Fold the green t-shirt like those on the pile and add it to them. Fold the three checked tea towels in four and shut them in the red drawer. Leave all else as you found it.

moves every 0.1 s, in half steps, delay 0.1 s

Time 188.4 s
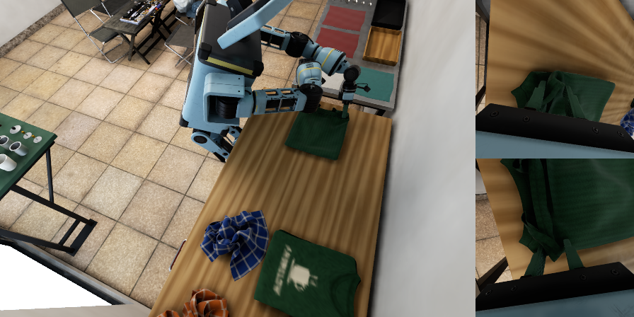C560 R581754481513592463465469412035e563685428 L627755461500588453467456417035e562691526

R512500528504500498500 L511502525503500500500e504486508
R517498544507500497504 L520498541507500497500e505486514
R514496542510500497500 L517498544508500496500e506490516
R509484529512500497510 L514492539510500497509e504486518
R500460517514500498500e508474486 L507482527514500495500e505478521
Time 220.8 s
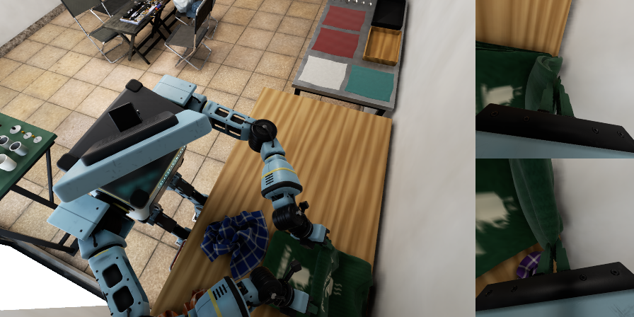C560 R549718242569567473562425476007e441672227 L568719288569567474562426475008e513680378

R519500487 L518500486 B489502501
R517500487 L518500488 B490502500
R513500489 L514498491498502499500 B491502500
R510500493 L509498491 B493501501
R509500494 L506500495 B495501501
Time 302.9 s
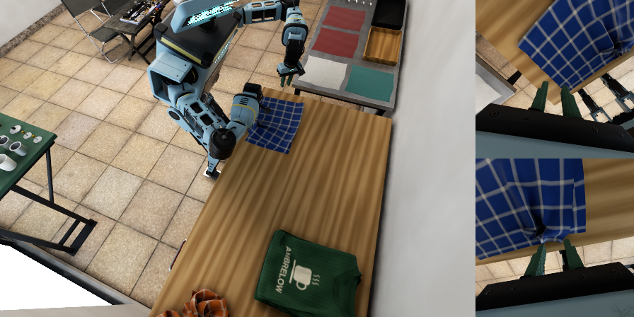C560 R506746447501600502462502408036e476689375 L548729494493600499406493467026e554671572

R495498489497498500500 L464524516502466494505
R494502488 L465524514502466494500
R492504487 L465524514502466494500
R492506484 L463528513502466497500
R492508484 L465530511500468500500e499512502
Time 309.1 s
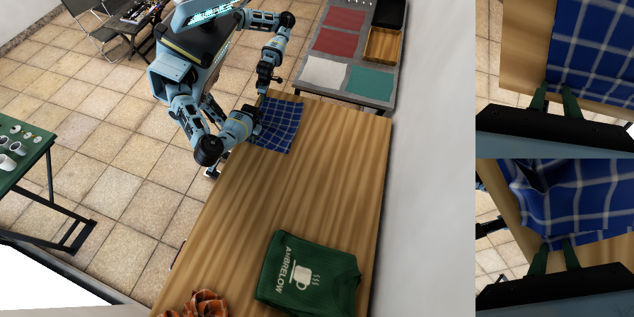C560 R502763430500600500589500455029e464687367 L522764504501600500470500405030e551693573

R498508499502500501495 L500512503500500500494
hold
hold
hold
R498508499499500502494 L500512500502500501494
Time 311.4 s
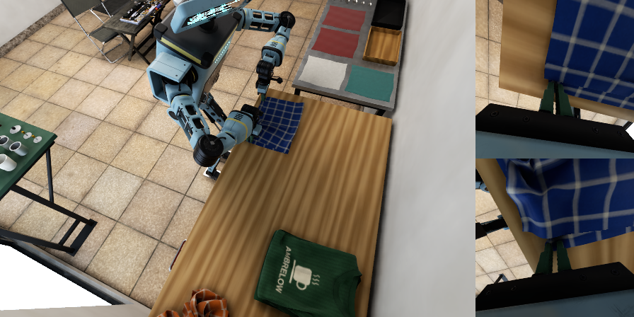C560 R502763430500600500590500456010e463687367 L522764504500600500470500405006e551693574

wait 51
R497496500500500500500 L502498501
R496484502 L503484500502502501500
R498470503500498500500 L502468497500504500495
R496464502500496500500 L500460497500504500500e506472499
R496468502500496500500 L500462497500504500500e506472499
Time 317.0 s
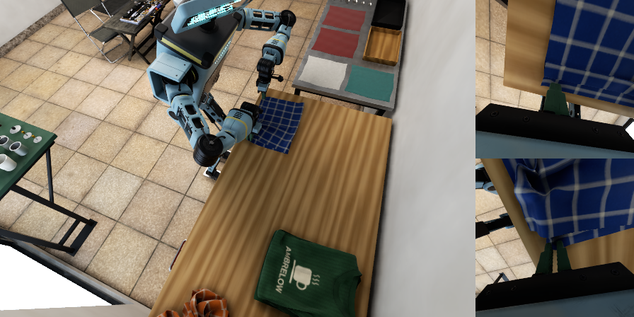C560 R502758430500600500590500457010e463685366 L522759504500600500468500405000e552691574

R496478502 L501474498e504482498
hold
hold
R500500500 L500500500
hold
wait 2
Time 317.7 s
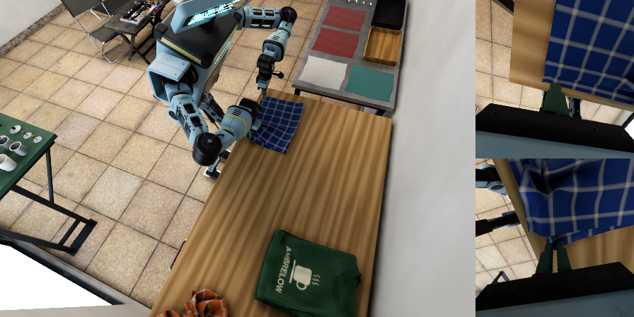C560 R501754430500600500591500458010e463683366 L523754503500600500467500406000e552687573

hold
L500502500500500500515
L498502499
L495504496500500500537
L494504495
L494504495500500500524
L494504495
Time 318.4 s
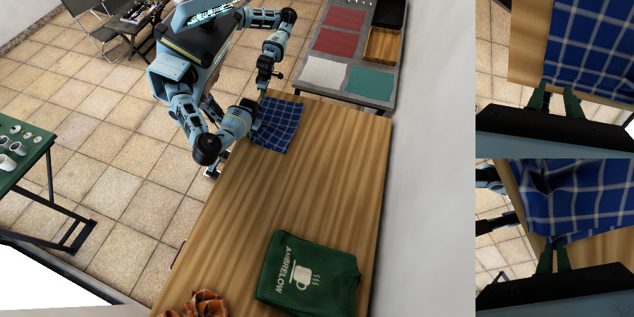C560 R501754430500600500591500458010e463683366 L522755503500600500467500406037e553687572

L495504496
hold
L498502499
hold
hold
L500510500
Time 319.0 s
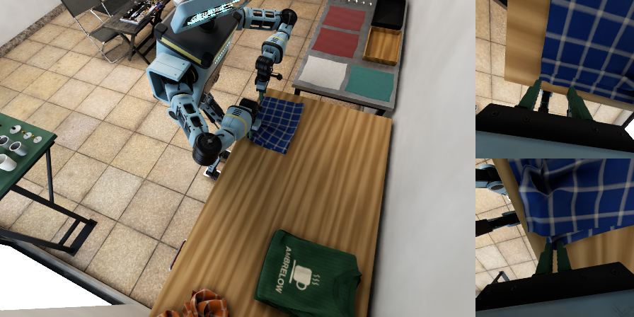C560 R501754430500600500591500458010e463683366 L521755502500600500467500406052e553688571

L499522502500502500500
L499530502
L499532502500502500500
L499530502
L499524502
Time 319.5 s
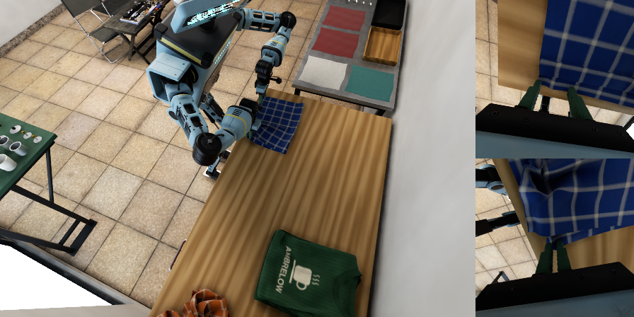C560 R501754430500600500591500458010e463683366 L520762502500600500465500406052e552692571

L499514502
L499508502502500501497
hold
hold
L499508502500500500500
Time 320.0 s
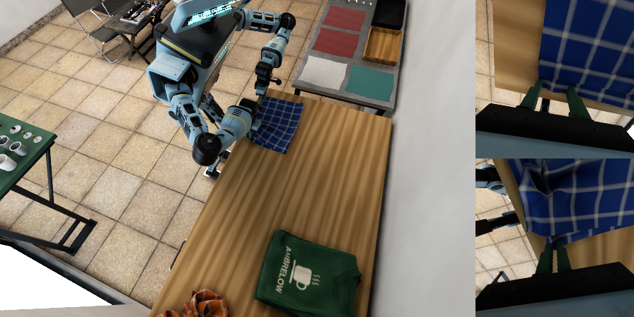C560 R501754430500600500591500458010e463683366 L520764502500600500465500406048e551693571

hold
hold
L499508502502500501493
hold
hold
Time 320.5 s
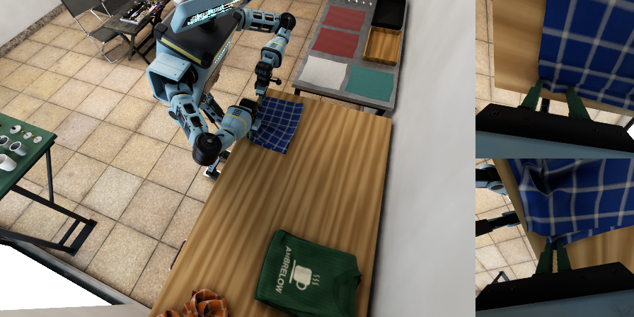C560 R501754430500600500591500458010e463683366 L520764502500600500465500406042e551693571

hold
L500508503500500500492
hold
L500508503502500501500
hold
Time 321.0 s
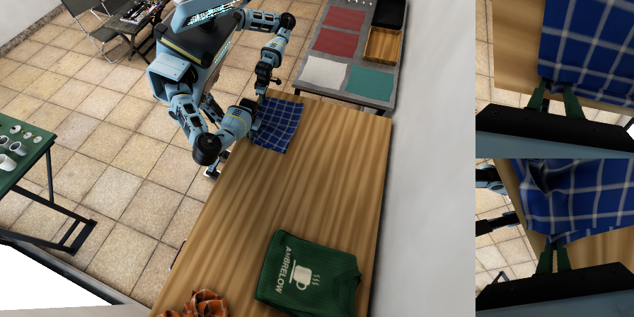C560 R501754430500600500591500458010e463683366 L520764502500600499465500406034e551693571

L500508503502500501493
hold
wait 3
L500500500500500500500
hold
hold
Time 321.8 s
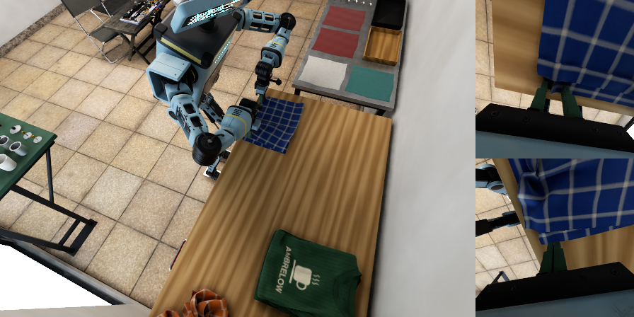C560 R501754430500600500591500458001e463683366 L520763502500600500465500406027e551693571

hold
hold
L502490501
L503478502
L504468501
L504464501
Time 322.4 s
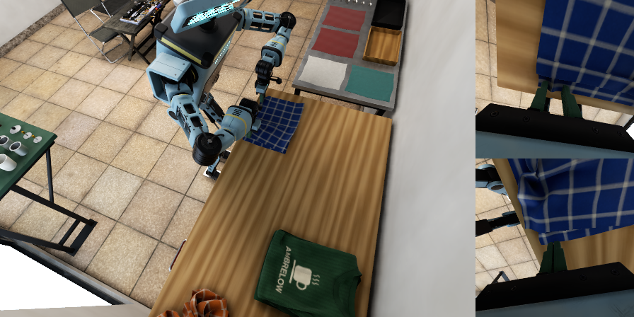C560 R501754430500600500591500458001e463683366 L521761502500600500465500406027e552692572

L504468501
L502474501
hold
L500496500
hold
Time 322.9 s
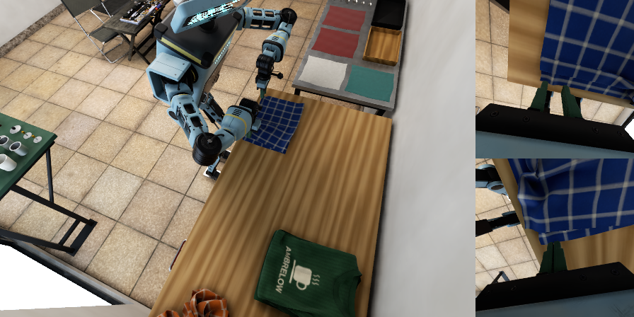C560 R501754430500600500591500458001e463683366 L521754502500600500465500406027e552688572

hold
R500504500500502500515 L499504502500500500486
R500506497500504500536 L499510502500500500505
R500508497500504500500 L498512503
R500508497500504500536 L499512504500500500518
R498508499500504500500 L499512504
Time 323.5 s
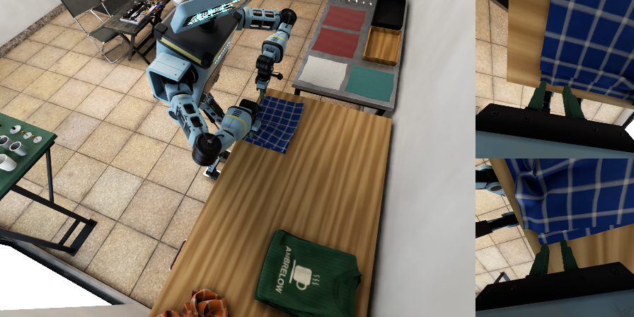C560 R501755430500600500590500456031e462683365 L521755503500600500465500406032e552689573

R501506498500504500500 L499512502
R501504498 L499508502
hold
hold
hold
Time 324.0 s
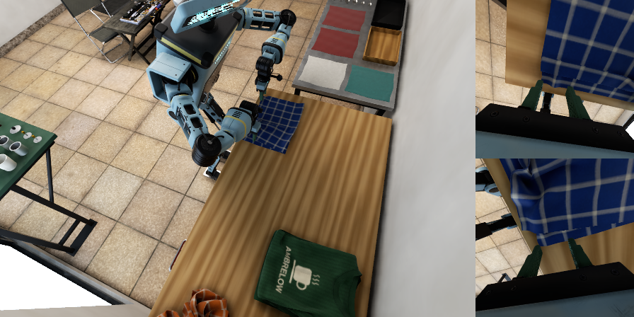C560 R501757430500600500589500454052e462684365 L521758504500600500465500406045e552690573

R500508500 L500508500
R500516500 L500516500
R499522502 L500522500
R499524502 L500524500e499506494
R500522500 L500522500
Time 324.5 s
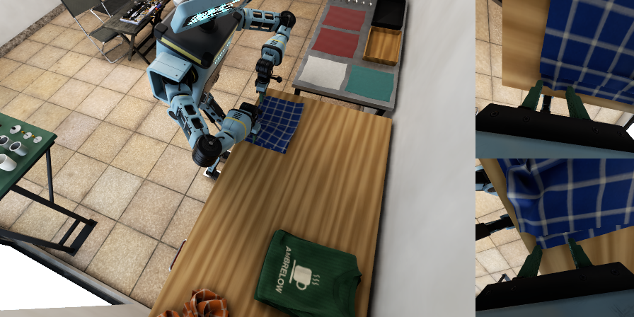C560 R501760430500600500589500454052e462686366 L521761504500600500465500406045e551692573

R501518498 L500518500
R500510500
L500508500
hold
hold
R498506499499500502493 L500506500500500500495
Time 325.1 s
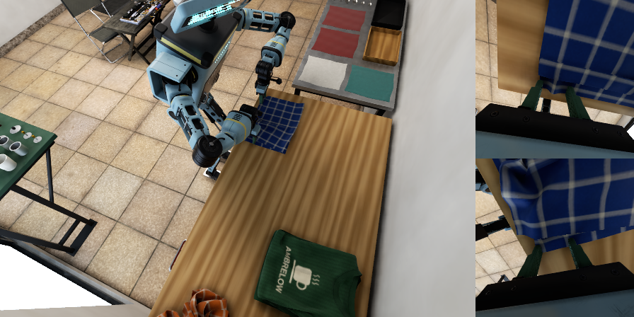C560 R501763430500600500589500454052e462688366 L521764504500600500465500406045e551693573

hold
hold
hold
R500506500500500500495 L500508500502500501495
hold
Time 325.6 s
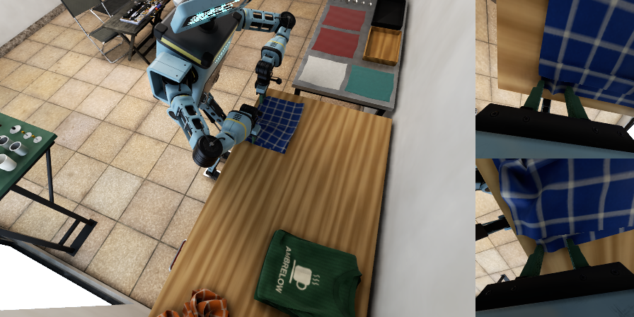C560 R501763430500600500589500454041e463688366 L521764504500600500465500406036e551693573

hold
hold
R498506499500500500495 L500508500500498500496
hold
hold
hold
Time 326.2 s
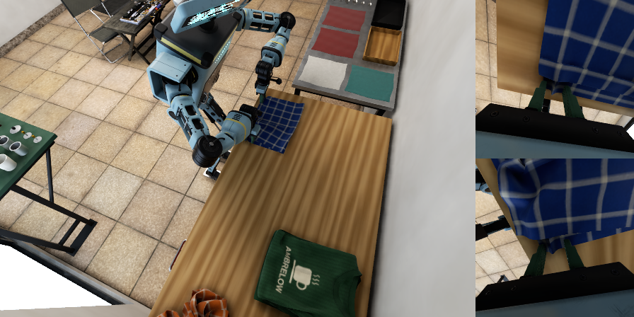C560 R501763430501600500589499454036e462688366 L521764503500600500465500406032e551693573

R498506499499500502494 L500508503502500501495
hold
hold
hold
R501506498500500500495 L500508503500500500494
hold
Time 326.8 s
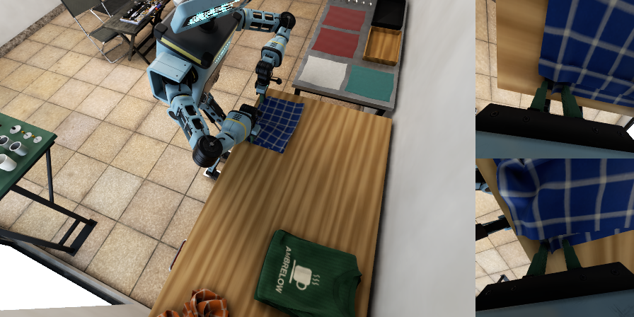C560 R501763430500600500589500454030e463688366 L521764503500600500465500406028e551693573

R500506497
hold
R500506497499500502494 L499508502502500501495
hold
hold
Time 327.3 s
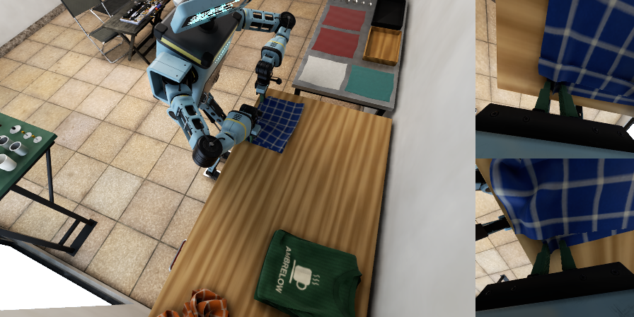C560 R501763430500600500589500454020e462688366 L521764503500600499465500406018e551693573

hold
R498506499500500500495 L500508503502500501495
hold
hold
hold
R498506499499500502495 L500508503500500500496
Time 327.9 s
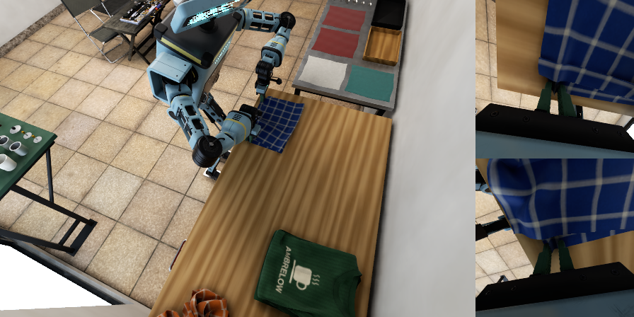C560 R501763430501600500589499454015e462688366 L521764503500600500465500406014e551693573

hold
L500506500502500501497
hold
R500506497499500502496
hold
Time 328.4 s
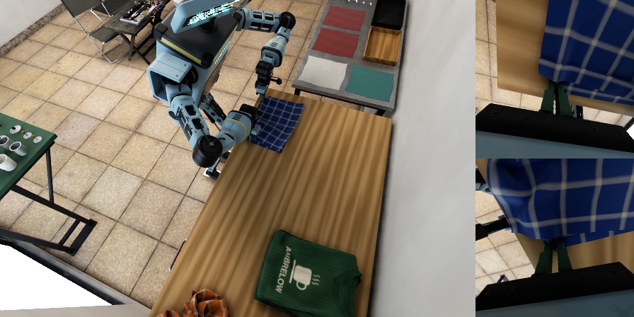C560 R501763430501600500589500454006e462688366 L521764503500600500465500406006e551693573

R500506497
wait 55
R501494498 L501494498
R500482500 L501480496
R502470504500498500495 L502468494500500500495
R501462506500496500500 L500460493
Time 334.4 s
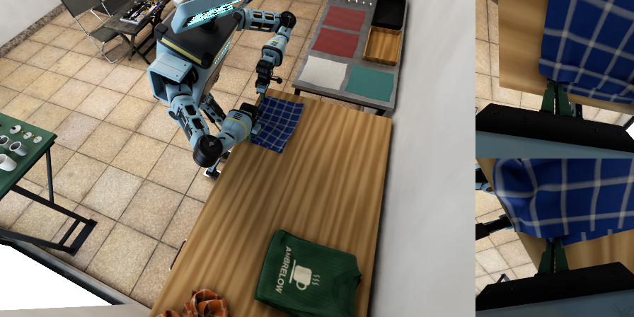C560 R501760430500600500589500454004e463687366 L521761503500600500465500406005e552692572

R502460504500494500500 L500456493
R502460504e506474499 L500458493
R502466504500496500500e506474499 L502464494
R500474503 L502472494
R500486503 L501484496
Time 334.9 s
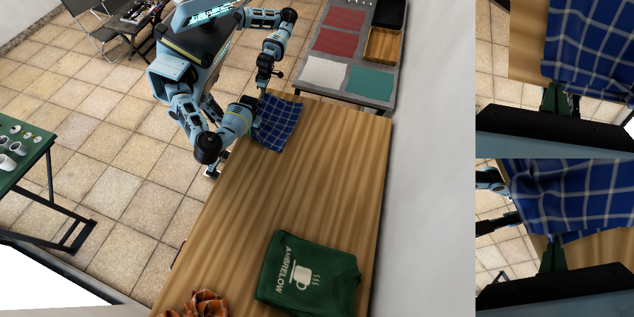C560 R502750431500600500591499458002e464681366 L521750501500600500465500406002e553687571

hold
R500500500
hold
hold
R503480500500498500500 L506482499500500497500
R507460500498498499500 L513460499
